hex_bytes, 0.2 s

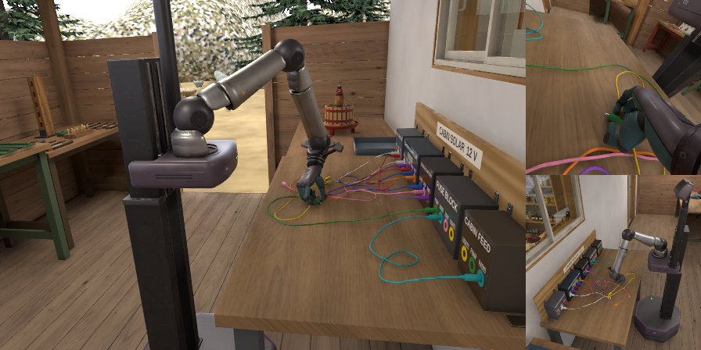R 166 510 1181, 23 94 -25, -73 0 -68, 11, tips 17 28 107, 18 65 108, 6 43 74, -10 41 66, -22 39 60. Base. Camera 1309, -2 32 95, 100 5 0

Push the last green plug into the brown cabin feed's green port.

7D680780B800800800E32800800800800800800800800800800800800800800800800800800
